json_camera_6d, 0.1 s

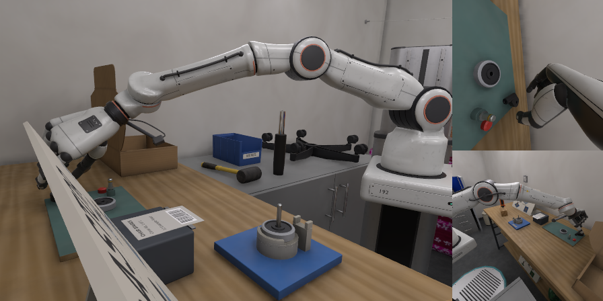R -399 66 687, -62 66 42, -41 18 -90, 40, tips 21 24 177, 21 109 178, 9 61 105, -14 57 94, -30 56 84. Base. Camera 291, 3 -98 -21
{"arm": {"position": [-0.399, 0.066, 0.687], "rotation": [0.670, 0.725, -0.157, -0.407, 0.182, -0.895], "gripper": 0.040, "thumb": [0.021, 0.024, 0.177], "index": [0.021, 0.109, 0.178], "middle": [0.009, 0.061, 0.105], "ring": [-0.014, 0.057, 0.094], "little": [-0.030, 0.056, 0.084]}, "base": [0.000, 0.000, 0.000]}

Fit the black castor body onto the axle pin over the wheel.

{"arm": {"position": [-0.401, 0.070, 0.687], "rotation": [0.663, 0.732, -0.155, -0.405, 0.178, -0.897], "gripper": 0.041, "thumb": [0.021, 0.024, 0.177], "index": [0.021, 0.108, 0.178], "middle": [0.009, 0.062, 0.106], "ring": [-0.015, 0.057, 0.093], "little": [-0.030, 0.056, 0.084]}, "base": [0.000, 0.000, 0.000]}
